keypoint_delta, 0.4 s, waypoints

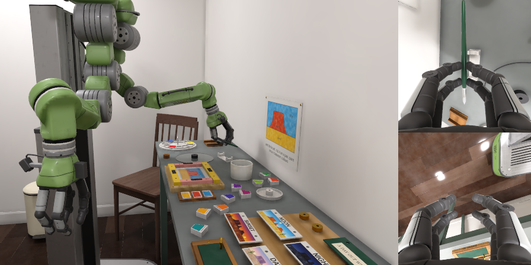R -276 317 583, 0 100 0, 16 0 99, 30, tips 18 -23 147, 18 22 146, -18 23 147, -18 -23 147. L 125 324 1367, 40 92 8, -86 40 -33, 3, tips 19 8 146, 18 -11 145, -18 -10 146, -18 9 146. Base. Camera 413, 0 20 98, 100 -1 0

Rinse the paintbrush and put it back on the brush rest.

R500500500501500505500500496i500500500m500500499r500500499 L498539505504496518496498514t500474484i500538473m501535478r500466479
